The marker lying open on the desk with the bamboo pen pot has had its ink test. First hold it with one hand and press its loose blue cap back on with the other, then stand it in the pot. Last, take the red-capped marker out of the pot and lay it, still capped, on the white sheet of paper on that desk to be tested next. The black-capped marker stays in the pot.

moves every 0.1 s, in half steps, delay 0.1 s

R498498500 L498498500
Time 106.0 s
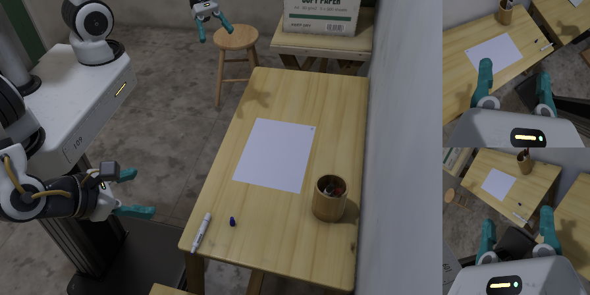C545 R455628352565561546546517413072e396538375 L486632490535562430411499454072e429540493

R498504500 L498502500
R498516500e500516500 L498516500e500516500
R498532500e500534500 L498532500e500534500
R498546500e502548500 L498548498e500548500
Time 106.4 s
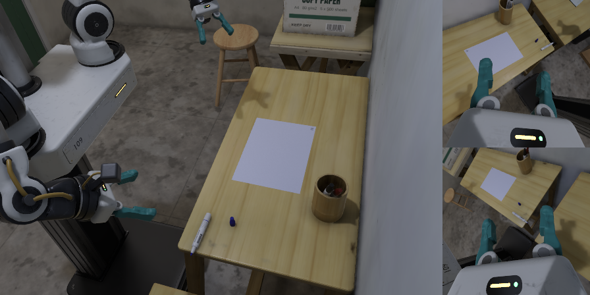C545 R455630353565561546546517413072e396539374 L486635490535562430411499454072e430541493

R498556498e507550494 L498556498e505550505
R498554498e505550495 L498554498e505550503
R498548500e502548498 L498548500e502548502
R498544500e500546500 L498544500e500546500
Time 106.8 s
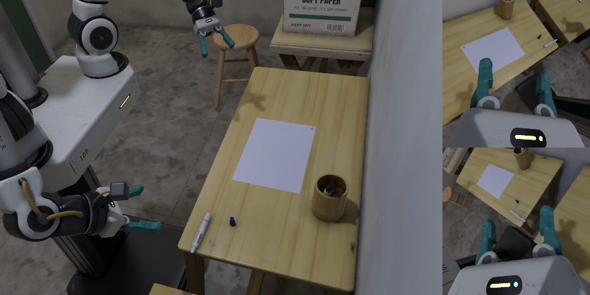C545 R455641352565561546546517413072e397548374 L487645490535562430411499454072e430551494

R496544501e500544500 L496542501e500544500
R498542500e500544500 L498542500e500544498
R498540500e497544503 L498540500e498544498
R498532498e491542506 L498532500e492542493
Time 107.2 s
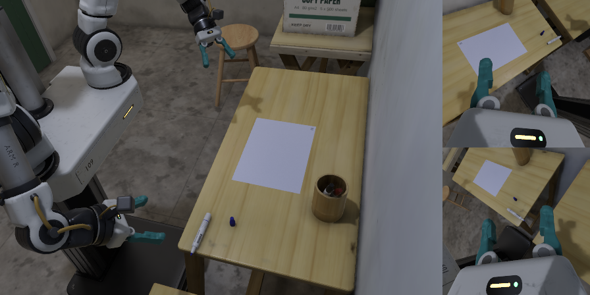C545 R455649353565561546546517413072e397557374 L486654490535562430411499454072e431560494

Re491528506 Le491528494
R498504500
R498498500 L498498500
hold
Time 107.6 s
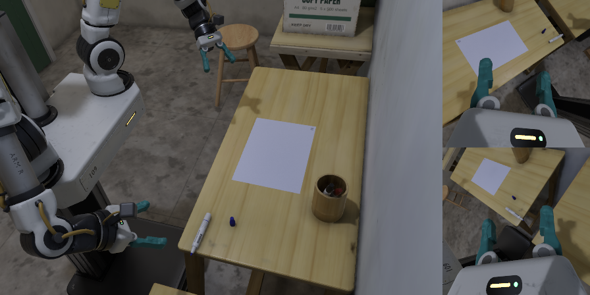C545 R455653352565561546546517413072e396563375 L486657490535562430411499454072e429565492

hold
hold
R498502502498498500500 L498504490502502500500
R500508508496494501500 L497510476
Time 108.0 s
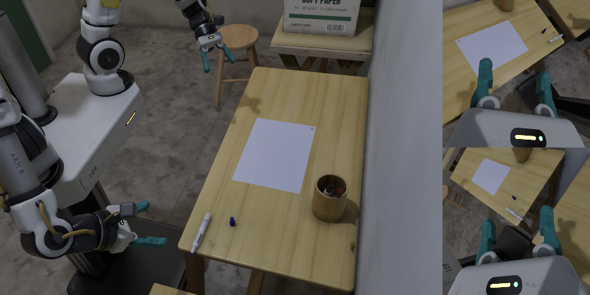C545 R455653352565561546546517413072e396563375 L486657490535562430411499454072e429565493

R503516516495488503500 L498522453506506501500
R507522521493482506500 L500532434509510502500
R508528527491478508500 L500542416511512504500
R509532531488474509500 L500548404513514503500
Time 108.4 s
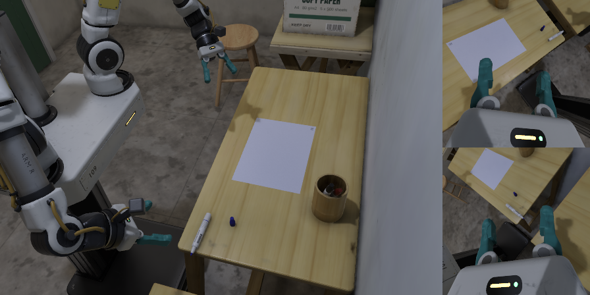C545 R456656356559564549554515417072e398563374 L487662480531565431409500459072e431565491

R509532533488472509500 L499550400515514501500
R509534533488472509500 L499552398515514501500
R509536533488474509500 L499552398513514503500
R509540533488474509464 L499550400513516503464
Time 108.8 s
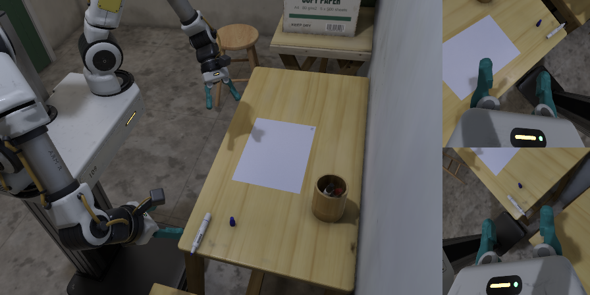C545 R458663362545572553567512427072e403565374 L488673461523572435405502468072e436567487

R508550537487474507500 L499552398513516501500
R510558537485476505500 L499552400511516502500
R510570537484476503500 L497554400508516500500
R510574537484476501500 L498556402506516501500
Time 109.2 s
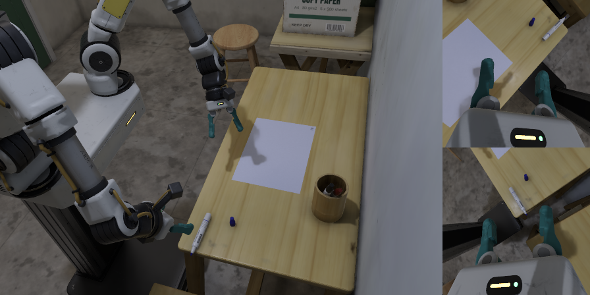C545 R460674369532578553579509439062e410568374 L488684440514577438402501479058e446572482

R510578537485478499500 L498556402504518501500
R510580539485478499500 L500556402504518501500
R510580537486478501500 L500556402504518499500
R510578537486478501500 L498556404504518499500
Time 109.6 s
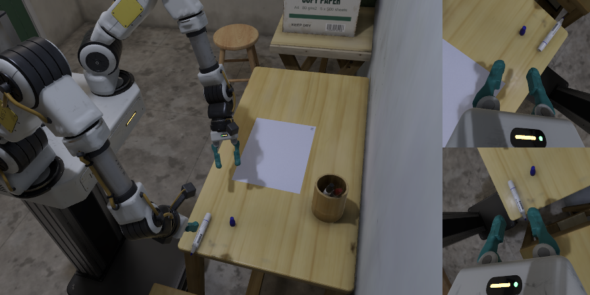C545 R463690377524583550588504452036e420576373 L488695421506579440400500491036e457582475

R508570535485480499500 L498552413502516500500
R507562531487482499500 L500544424502514500500
R505544522490488500500 L500532445502510500500
R503526514494492499500 L499518465502506500500
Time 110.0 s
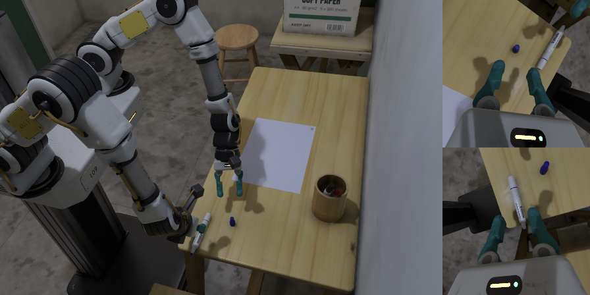C545 R464704383517587546593501464036e430584373 L488705405499581441400500502036e464593464

R501512506 L499508484
hold
R498498500
hold
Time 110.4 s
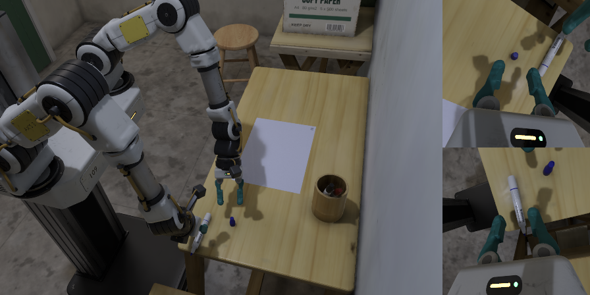C545 R465706384516588544594500466036e432587374 L488707401498581441400500504036e465596460

L500498500
hold
hold
R498498500
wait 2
R498502502 L498502498
R501508506 L499508494
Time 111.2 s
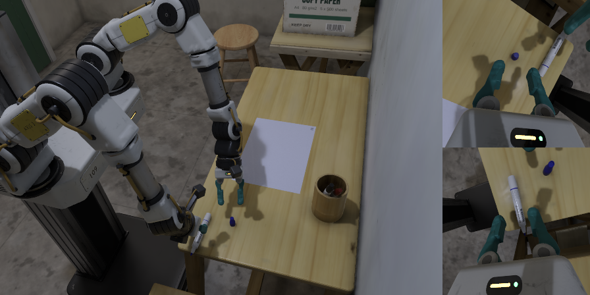C545 R465706384516588544594500466036e432587374 L488707401498581441400500504036e465596460

R504518509 L499516488498502500500
R505526513 L499524484
R506536519 L498532480
R507540521 L497536476
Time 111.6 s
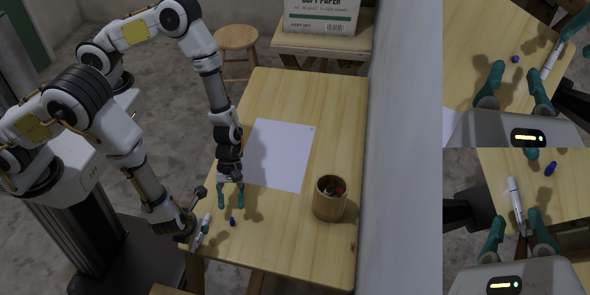C545 R466710386516588544594500466036e434590373 L488710399497581441400500505036e466599459

R507540521498500500500 L497538474
R506536519 L497534474
R503526516 L498524482
R500516510 L497514488
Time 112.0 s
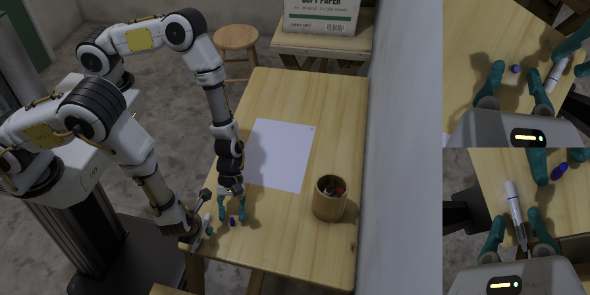C545 R467718389516589544594500466036e437596373 L488718394497581441400500505036e468607456

R499506504 L499504496
hold
hold
R498498500500500500464 L498498500500500500464
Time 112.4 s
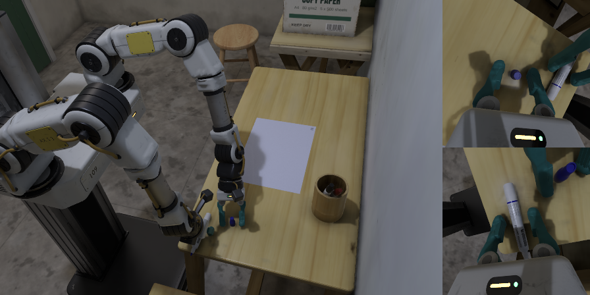C545 R467720391516589544594500466036e438598372 L488720392497581441400500505036e469609454

hold
hold
hold
hold
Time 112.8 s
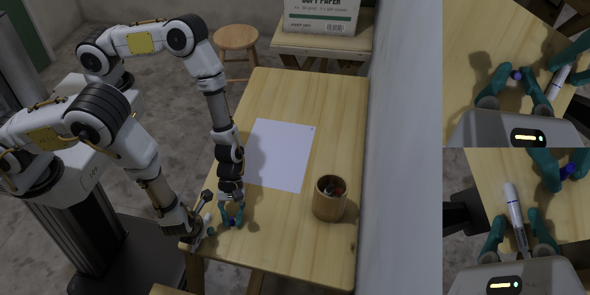C545 R467720391516588544594500466036e438598373 L488720392497581441400500505015e469609454

hold
hold
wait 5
L497498503e504504509
Le504504509
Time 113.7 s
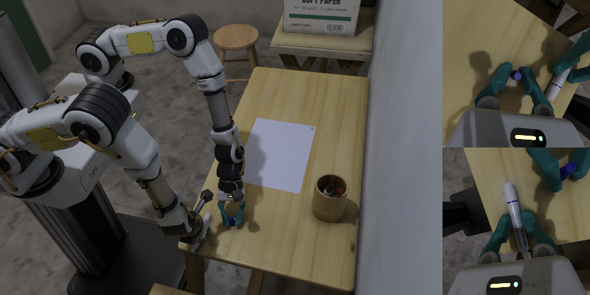C545 R467720391516588544594500466014e438598373 L488720392497581441400500505014e469609454

hold
hold
R498488502 L498492500
R498476502500498500500 L498486500
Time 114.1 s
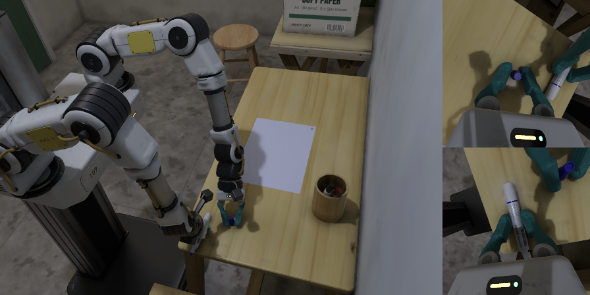C545 R467720391516589544594500466014e438598373 L488720393497581441400500505014e469609456

R499462504498494498500 L498476500
R500456510495490497500 L498468502
R502460518492482493500 L499462504500500502500
R503470524488474492500 L500460508501500504500
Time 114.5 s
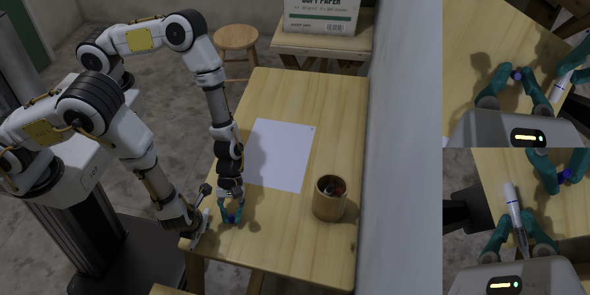C545 R468714391515589543595499469014e436593375 L488716393497581441400500505014e468606456

R504478530486468491500 L501462514504500509500
R507482531483466489500 L505464523507500513500
R507486533483464489500 L504466528508500517500
R507488533481462490500 L505468532506500519500
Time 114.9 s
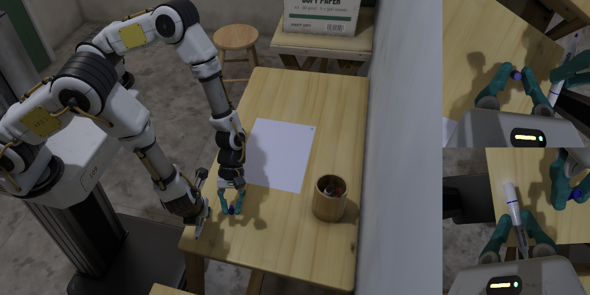C545 R469709397513592538599491489014e434588382 L489709395493581442400494504014e464598453

R507486533481462490500 L507470533506500519500
R507486531483464487500 L507468533508500519500
R505486532483464487500 L507468531509500521500
R505486532483464487500 L505468532509500521500
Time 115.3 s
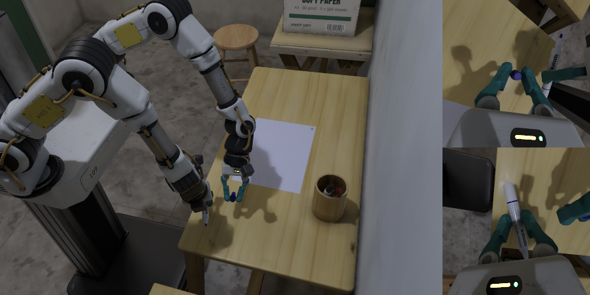C545 R470707403511595529597483516014e433585389 L490702402483582446402482503014e461594451

R505486534481464490500 L507470531507500521500
R507486533481464490500 L507468531506500519500
R507486533481464490500 L507468533506500519500
R507486531483464487500 L507468533508500519500
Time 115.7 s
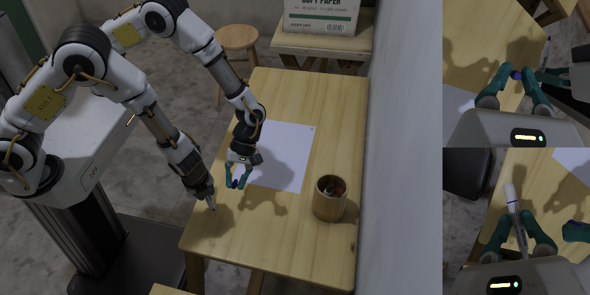C545 R472704409513597521589480542014e431583398 L492696408472582450405468502014e460592451

R507486531483464487500 L505468532508500519500
R507484531483462487500 L504468530507500521500
R509484531481464490500 L506468529506500519500
R507486531481464490500 L507468531506500519500
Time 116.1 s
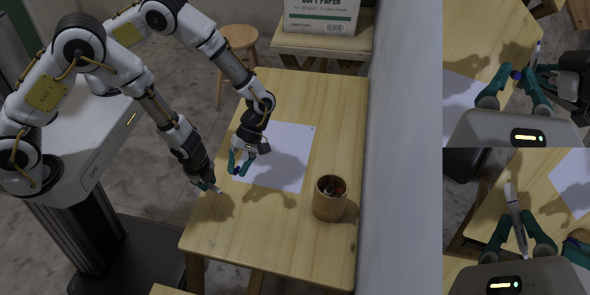C545 R473702415516598513573479565014e427582406 L493690414461580454410456500014e460592452

R507486533481464490500 L507466531507500521500
R507486531483464487500 L507468531507500521500
R507486531483464487500 L507468531508500519500
R507486531483464487500 L504468530508500519500
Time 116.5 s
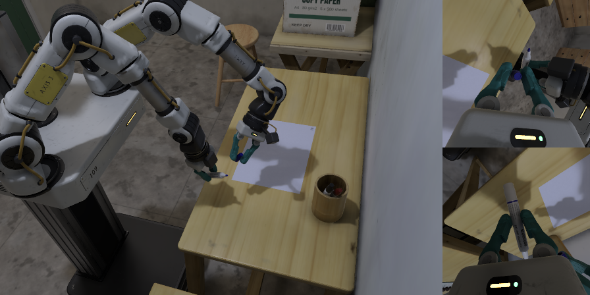C545 R475699422521598506553483583014e423581415 L495684421451576457417445497014e461593454

R507486531483466489500 L504470530506500519500
R506488527486468491500 L503472526506500517500
R504490520488476492500 L504478518505500513500
R503492512493484495500 L502486510
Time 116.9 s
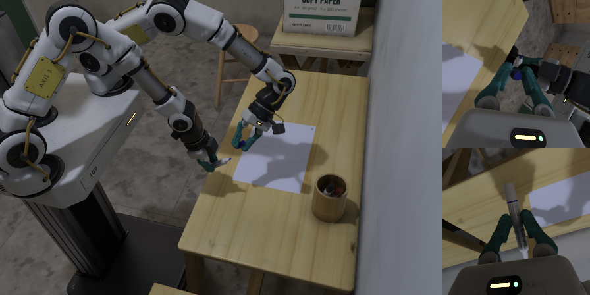C545 R477697428528596501531490594014e419581422 L496678427442571460424435494014e463594456

L499494504501500504500
R498498502498498498500
hold
hold
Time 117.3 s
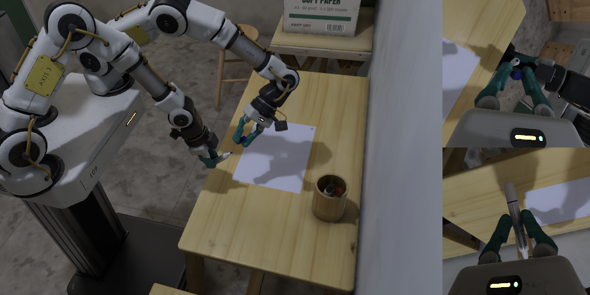C545 R477696430530596500524492597014e417582424 L497677428439569461427432494014e463595456

hold
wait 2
R497498497
hold
hold
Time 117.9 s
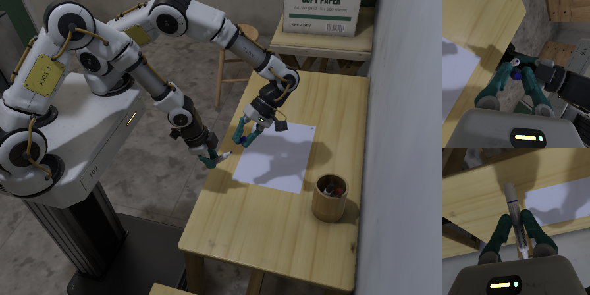C545 R477696430530595499524493597014e417582424 L497677428439569461427432494014e463595456

hold
L494500491
L490502484
L487504476
L486506472500500502500
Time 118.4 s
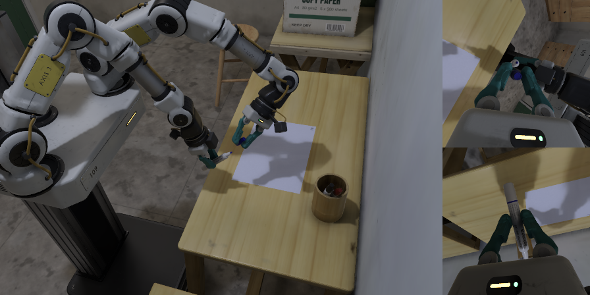C545 R477696429530595499524493597014e417582424 L496677427439569461427432494014e463595456

L484508475
L485510485
L485512495
L484512501
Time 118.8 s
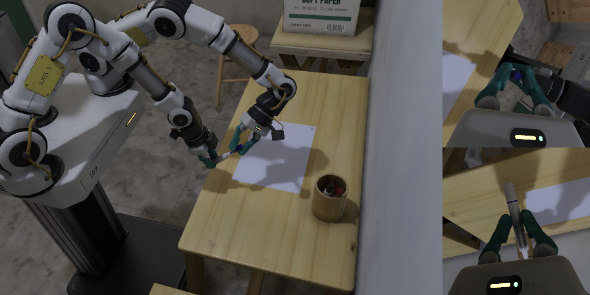C545 R477696429530595499524493597014e417582424 L494679423439569461428431494014e463596454

L484512503
L484512503
L482512504
L482512504
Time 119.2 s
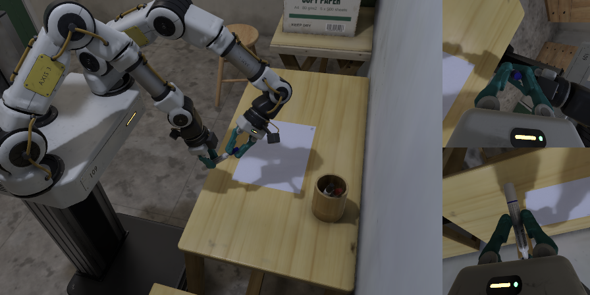C545 R477696429530595499524493597014e417582424 L491682423439569461428431494014e463595454

L484512503
L484512503
L484512503
L484512503
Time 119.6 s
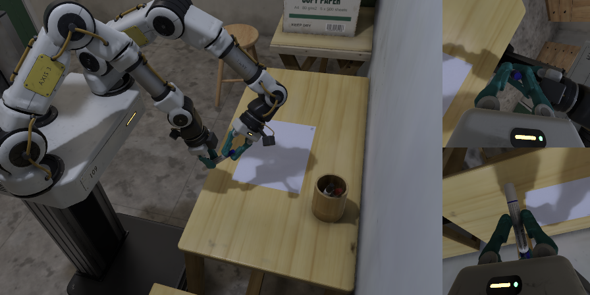C545 R477696429530596499524493597014e417582424 L488684424439569461427432494014e462595453

L484512503
L484512503
hold
hold
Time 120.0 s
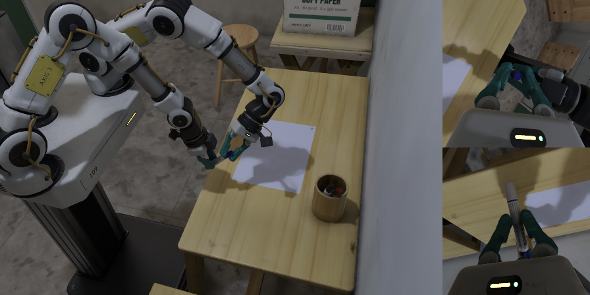C545 R476697430529596500524493597014e417582424 L487686424439569460427432494014e462595454

hold
L494500499
L498496498
L502492498
L503490497
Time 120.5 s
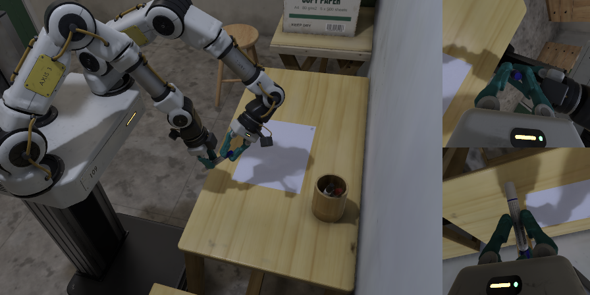C545 R476697430529596500524493597013e417582424 L487686424439569460427432494014e462595454

hold
L500494498
hold
hold
R496500499500500500527
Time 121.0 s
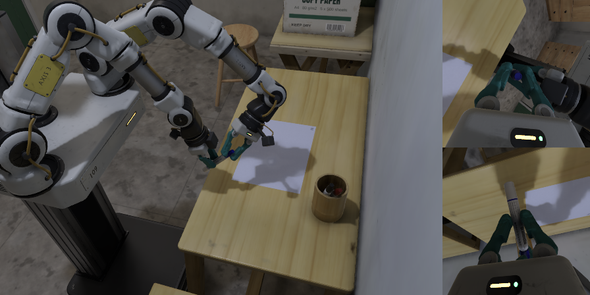C545 R477696429530595499524493597013e417582424 L488684424439569461427432494014e462595453

hold
hold
hold
hold
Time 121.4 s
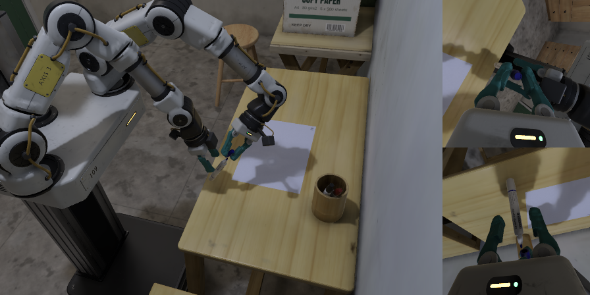C545 R477696429530595499524493597040e417582424 L488684424439569461427431494014e462595453

hold
R496494499
R490486500
R481476498502502500500 L502496498500498498500
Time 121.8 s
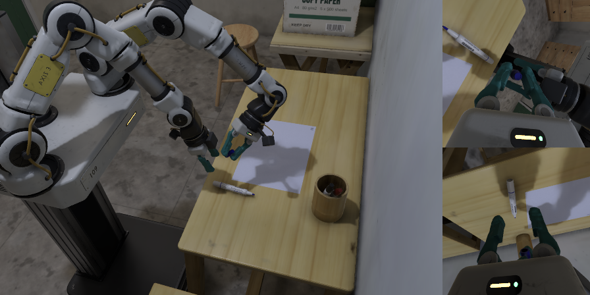C545 R477695429530595499524493597040e417582424 L488684424439569461427431494014e462595453

R472468494504504499500 L511492494499494494500
R468474476506512501500 L525486491497488486500
R472490455510520500500 L542478485494482481500
R478510433514528499500 L553472480493476475500
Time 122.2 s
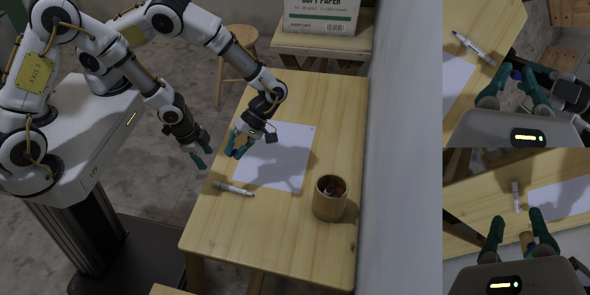C545 R472690427530595501529490595040e413577421 L492683423445571457424436491014e462594454

R479520423518534498500 L561468479490474471500
R480524416520536500500 L563468478489474470500
R480524416520536500500 L565466478491472469500
R481524418518534498500 L563466478492472471500
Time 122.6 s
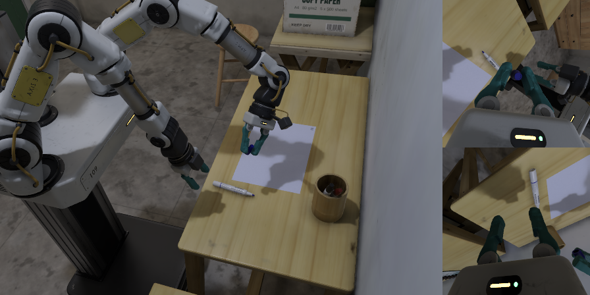C545 R469695412531595505550479584040e419574405 L504677419466576445416449481014e460589456

R483524420518534498500 L563464478491472469500
R486518433516530499500 L563464478489472470500
R488514452512522499500 L563464480489472470500
R492506471508512498500 L563464480490472471500
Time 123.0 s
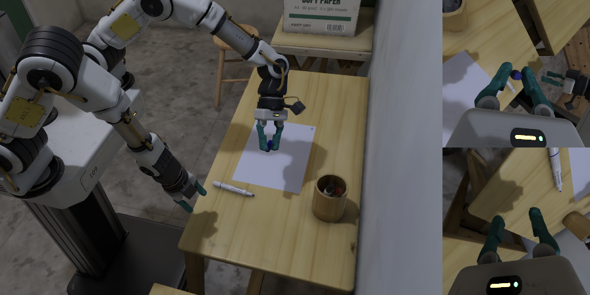C545 R466699398534594509566470569040e424576382 L517670414493577437412465467014e457585458

L564464482491472469500
R499500496 L566464482491472469500
L564464482489472470500
L566464482489472470500
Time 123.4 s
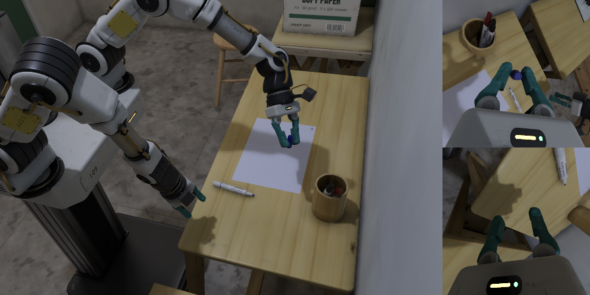C545 R465700395534593510568468566040e424578376 L530664411519572433414480453014e455583458

L566462482489472470500
L564462482492472471500
L562464483492474471500e510506510
L550470485493478475500e510508510
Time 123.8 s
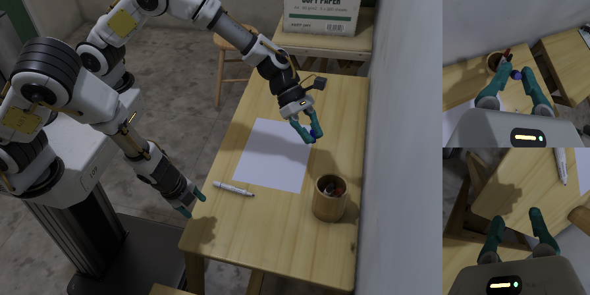C545 R465700395534593510568468566040e424578376 L543657407544562435421492439014e455583459

L537476490494482481500
L519486494496490489500
L508492498
hold
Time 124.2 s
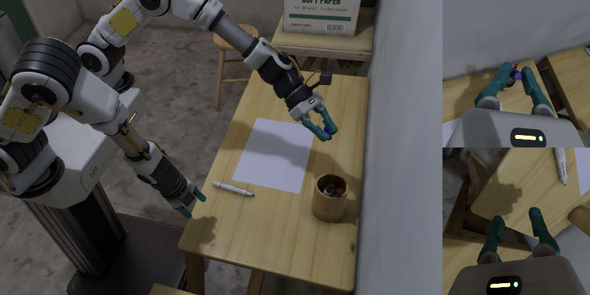C545 R465700395534593510568468566040e424578376 L550653406557554438427498432014e457584460

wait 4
L496498501
R498498502
hold
hold
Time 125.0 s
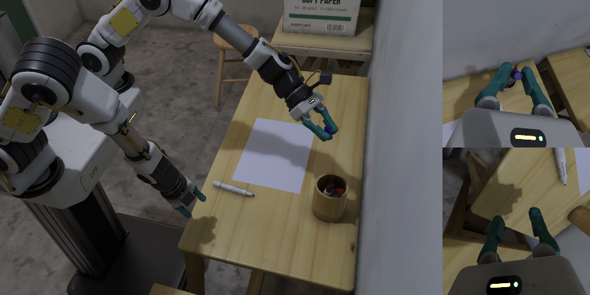C545 R465700395534593510568468566040e424578376 L550653406557554438427498431014e457584460

hold
R498500502500506500496
R499500504502512500500
R502498510504522501500
R505498513508530500500
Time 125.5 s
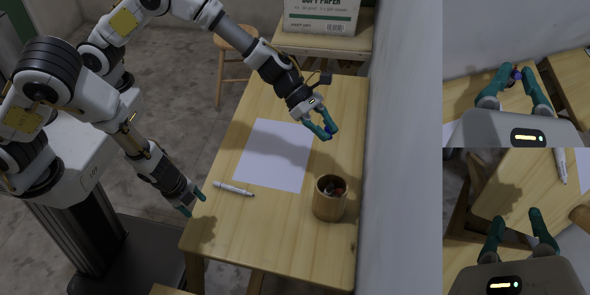C545 R466700396535593509571468563036e424578377 L550653406557554438427498432014e457584460

R508500517508536500500
R506500519508538500500
R506500519508540500500
R506498517508540500500
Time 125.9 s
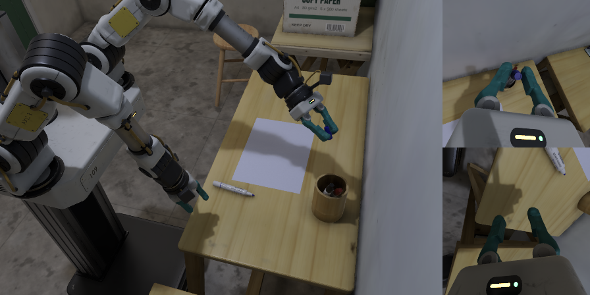C545 R467700399536593506583465544036e426578380 L550653406557554438427498432014e457584460

R508500517508540500500
R506500517508540500500
R506500517508540500500
R506498517510538500500
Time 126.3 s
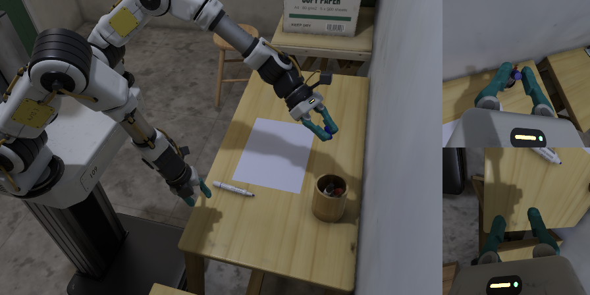C545 R468701402536593501592464518036e427579384 L550653406557554438427498432014e457584460

R506500519510538500500
R506500519508540500500 L498498500
R508500517508540500500e509508512
R506500517508540500500
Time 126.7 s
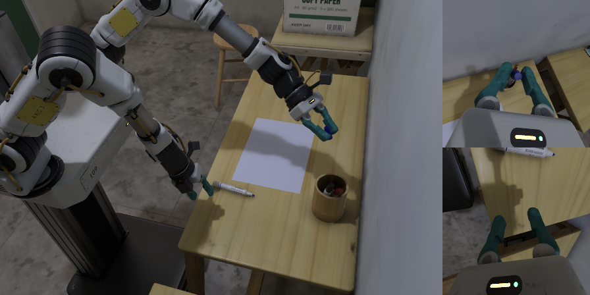C545 R470701406536593498593464490036e428580388 L550653406557554438427498432014e457584460

R506500517508538500500
R506500517508538500500
R506498517508538500500
R506500517508540500500
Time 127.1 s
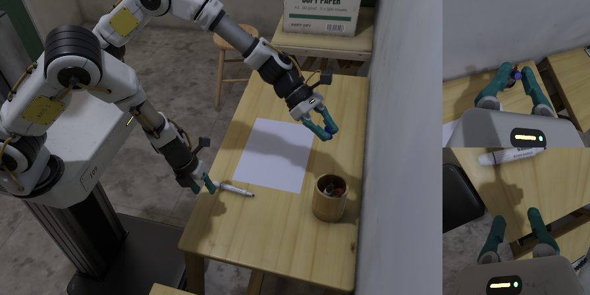C545 R472701409534594494587466464036e430581390 L550653406557554438427498432014e457584460

R506500517510540500500
R506500517510538498500
R506502517511538496500
R506504517511538494500
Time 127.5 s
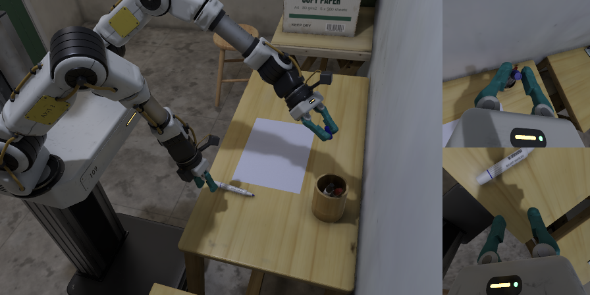C545 R473701412532594491574469440036e431583392 L550653406557554438427498432014e457584460

R506504517512538491500
R506502517512536491500
R505504515512536491500
R505504515512538489500
